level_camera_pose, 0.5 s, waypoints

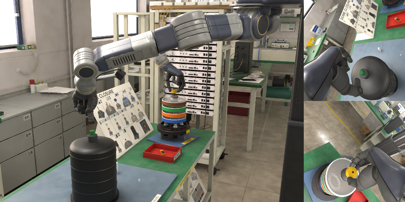R 115 347 1591, 0 100 1, 100 0 -8, 24, tips 15 25 124, 24 64 125, 6 64 125, -10 43 56, -22 42 51. L -196 333 1019, 0 100 0, 24 0 -97, 30, tips 16 -16 107, 16 -78 107, 7 -44 74, -10 -40 66, -21 -39 59. Base. Camera 611, 0 25 97, 100 0 0
R529587648500600501600500492024t500500500i500500500m500500500r500500500l500500500 L451583505500600500524500403030t500500500i500500500m500500500r500500500l500500500 B500500500

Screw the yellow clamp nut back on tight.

R529589648500600501600500492009t502517496i498489496m500494498 Lt499500500r500500499l500500499
